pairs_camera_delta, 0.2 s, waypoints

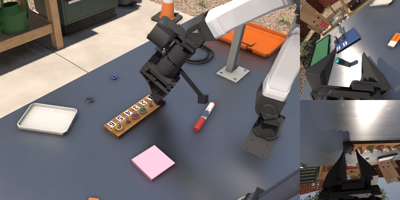R 29 -10 913, -50 51 70, -42 56 -71, 32. L -181 231 458, -74 -4 67, 63 27 72, 75. Camera 600, 4 -78 -63

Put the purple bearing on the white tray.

R: position x=-1 y=+6 z=+6 rotation rx=+0.0 ry=+0.0 rz=+0.2
